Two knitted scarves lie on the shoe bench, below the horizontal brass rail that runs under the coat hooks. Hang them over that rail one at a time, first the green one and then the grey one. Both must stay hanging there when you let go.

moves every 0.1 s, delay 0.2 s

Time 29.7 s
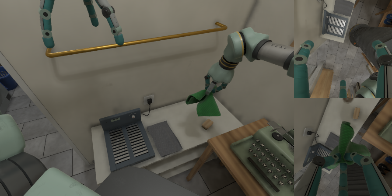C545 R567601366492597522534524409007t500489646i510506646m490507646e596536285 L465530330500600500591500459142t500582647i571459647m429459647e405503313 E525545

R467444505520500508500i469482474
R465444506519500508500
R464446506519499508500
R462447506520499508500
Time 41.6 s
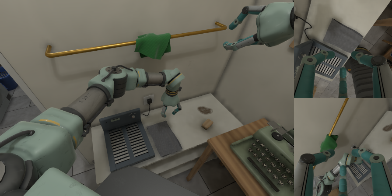C545 R566543356471557577520582447046t500469647i527516647m473516646e623526255 L528654373500600500599500483046t500531646i527485646m473485646e468575340 E525545

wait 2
R499499499 L499500499
R499502499e499505503 L499503499e504509498
R499507499e499510503 L499508498e504514498
R499514499e499517503 L499513498e504519498
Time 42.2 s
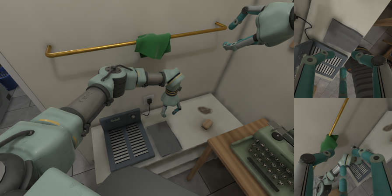C545 R566543356471557577521582447046t500469647i527516647m473516646e623526255 L528654373500600500599500483046t500531646i527485646m473485646e468575340 E525545

R499519499e499522503 L499519498e505523498
R499524499e499526503 L500524499e506526498
R499529499e500530503 L500529499e506530498
R499530498e500531502 L499529499e505530498
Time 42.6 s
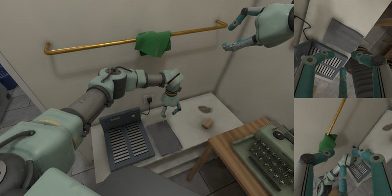C545 R566544356471557577521582446046t500469647i527516647m473516646e623528255 L528655372500600500599500483046t500531646i527485646m473485646e468578339 E525545

R499527498e499529503 L499527499e504529499
R498524498e499528503 L499524499e503527499
R498524499e498528503 L499523499e504527499
R498524499e498528503 L499524498e504528499
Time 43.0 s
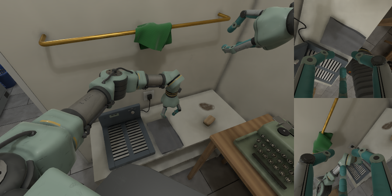C545 R566546356471557577520582446046t500469647i527516647m473516646e623528255 L528656372500600500599500483046t500531646i527485646m473485646e468578339 E525545

R499525499e499529503 L499525499e504529499
R499526499e499529503 L499526499e504529499
R499525499e499529503 L499525499e504528499
R499526499e499528503 L499525499e504528499
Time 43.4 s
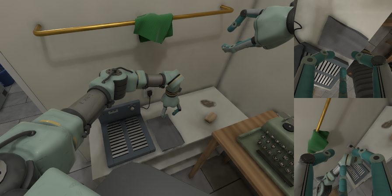C545 R566545356471557577521582447046t500469647i527516647m473516646e623528255 L528656373500600500599500483046t500531646i527485646m473485646e468578339 E525545

R499524498e499528502 L499524499e504527499
R499525498e499528502 L499525499e504528499
R499526498e499530502 L499527498e504529499
R499527499e499530503 L499527498e504530499
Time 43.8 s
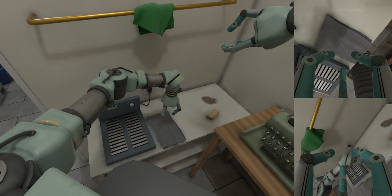C545 R566545356471557577521582447046t500469647i527516647m473516646e623528255 L528656373500600500599500483046t500531646i527485646m473485646e468578339 E525545

R499527499e499530503 L499526499e504529499
R499526499e499529503 L499526499e504529499
R499526499e499529503 L499526499e504529499
R499525499e499529503 L499525499e504529499
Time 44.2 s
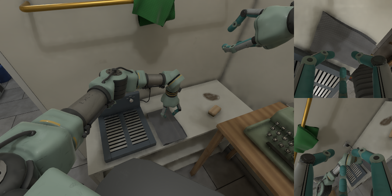C545 R566545356471557577520582447046t500469647i527516647m473516646e623528255 L528656373500600500599500483046t500531646i527485646m473485646e468578339 E525545

R499525499e499528503 L499525499e504529499
R499525499e499528503 L499525499e504528499
R499525499e499527502 L499525499e504527499
R499523499e499526502 L499522499e503526499
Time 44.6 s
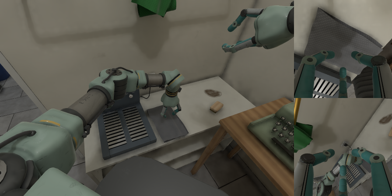C545 R566545356471557577521582447046t500469647i527516647m473516646e623528255 L528656373500600500599500483046t500531646i527485646m473485646e468578340 E525545

R499518499e498524502 L500517499e502523500
R499512499e498518503 L499512499e502517500
Re498511503 Le503510500
R499501499
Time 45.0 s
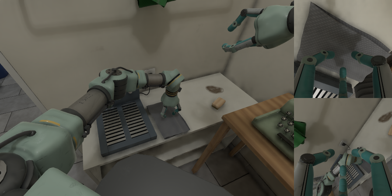C545 R566544356471557577521582447046t500469647i527516647m473516646e623527255 L528655373500600500599500483046t500531646i527485646m473485646e468577340 E525545

hold
hold
L500501498
L500503498
L500505499500499500500
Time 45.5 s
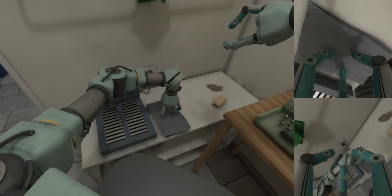C545 R566543356471557577521582447046t500469647i527516647m473516646e623526256 L528654373500600500599500483046t500531646i527485646m473485646e468576340 E525545

L499506499
L499506499
L499506499500500499500
L499506499
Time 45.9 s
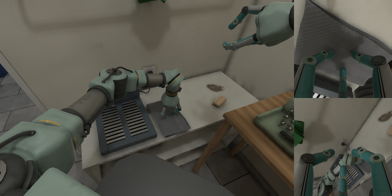C545 R566543356471557577521582447046t500469647i527516647m473516646e623526255 L528656373500600500599500484046t500531646i527485646m473485646e469577339 E525545

L499506499
L499506499
L499506499
L499506499
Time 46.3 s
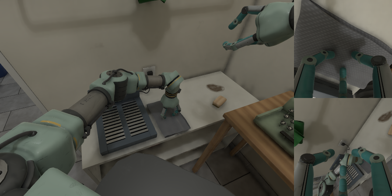C545 R566543356471557577521582447046t500469647i527516647m473516646e623526255 L528658373500600500599500484046t500531646i527485646m473485646e469579339 E525545

L499506499
L499498499
hold
hold
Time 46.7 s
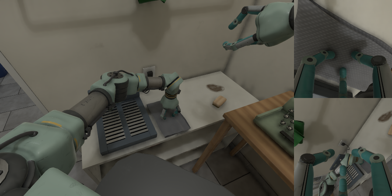C545 R566543356471557577521582447046t500469647i527516647m473516646e623526256 L528660373500600500599500484046t500531646i527485646m473485646e469579339 E525545

hold
Lt500500501
Lm500500501
Li500500501
